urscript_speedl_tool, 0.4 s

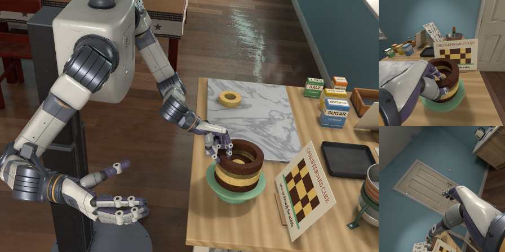R -68 599 598, 93 -17 33, 34 -2 -94, 96, tips 15 -12 123, 21 106 124, 4 106 125, -13 107 122, -28 104 102. L 177 865 1004, 36 83 -43, -91 20 -37, 9, tips 16 -30 124, 16 -63 125, 7 -45 63, -10 -43 56, -22 -41 51. Base. Camera 1874, 5 60 80, 100 -8 0

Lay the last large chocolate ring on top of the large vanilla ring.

speedl(in_tool([0.000, 0.000, 0.000, 0.00, 0.00, 0.00]), a=5) # right
rq_move(0) # right
set_thumb([0.000, 0.000, 0.000]) # right
set_index([0.000, 0.000, 0.000]) # right
set_middle([0.000, 0.000, 0.000]) # right
set_ring([0.000, 0.000, 0.000]) # right
set_little([0.000, 0.000, 0.000]) # right
speedl(in_tool([-0.012, 0.006, 0.021, -0.01, -0.04, 0.00]), a=5) # left
rq_move(255) # left
set_thumb([0.000, 0.000, 0.000]) # left
set_index([0.000, 0.000, 0.000]) # left
set_middle([0.000, 0.000, 0.000]) # left
set_ring([0.000, 0.000, 0.000]) # left
set_little([0.000, 0.000, 0.000]) # left
set_base([0.000, 0.000, 0.000])
